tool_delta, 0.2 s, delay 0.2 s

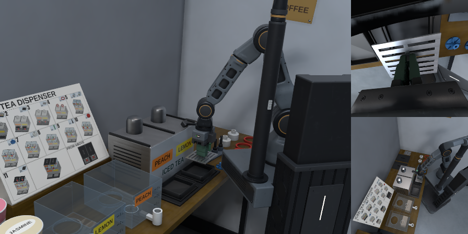R 144 623 1375, 1 100 1, 52 -1 85, 5. Base. Camera 733, 2 33 94, 100 -6 0

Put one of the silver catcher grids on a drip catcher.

R499484541501500500495 B500500500
